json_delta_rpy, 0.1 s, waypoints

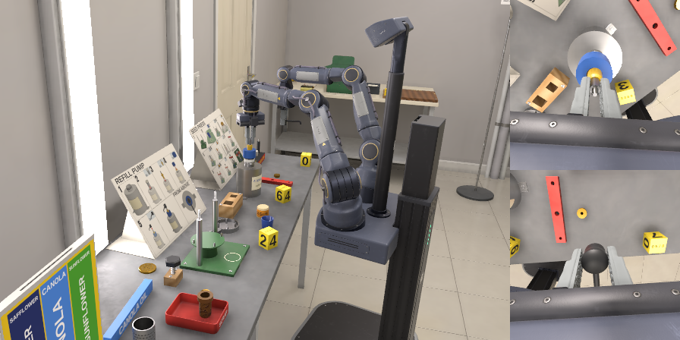R 537 -312 1047, 0 0 -100, 26 -96 0, 31. L 560 -37 1020, -1 0 -100, -61 -80 0, 12. Base. Camera -444 1761 1667, 45 -82 -35, -87 -49 3

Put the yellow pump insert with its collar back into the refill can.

{"right": {"position": {"x": 0.0, "y": -0.1, "z": 0.0}, "rotation": {"roll": 0.0, "pitch": -0.2, "yaw": 0.0}, "grip": 0.00}, "left": {"position": {"x": 0.0, "y": 0.6, "z": -21.7}, "rotation": {"roll": 0.0, "pitch": -0.4, "yaw": 0.0}, "grip": 0.00}, "base": {"forward": 0.9, "left": 0.7, "turn_left": 0.0}}
